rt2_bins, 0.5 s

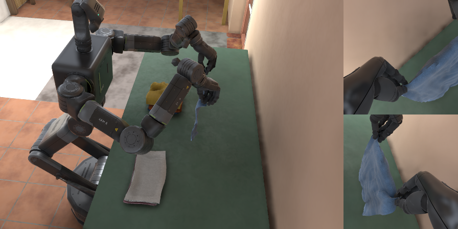R 541 -118 1098, -1 0 -100, 70 72 -1, 0, tips 16 43 124, 22 55 127, 5 41 121, -13 47 121, -28 49 109. L 538 86 1099, 0 0 -100, -99 14 0, 0, tips 15 -39 125, 22 -52 126, 3 -49 126, -12 -47 122, -28 -49 110. Base. Camera 513 -1055 1878, -8 73 -68, 99 13 2

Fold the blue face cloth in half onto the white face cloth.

0 128 128 128 128 128 128 255 128 128 128 128 128 128 128 128 128 128 128 128 128 128 128 128 128 128 128 128 128 255 128 128 128 128 128 128 128 128 128 128 128 128 128 128 128 128 128 128
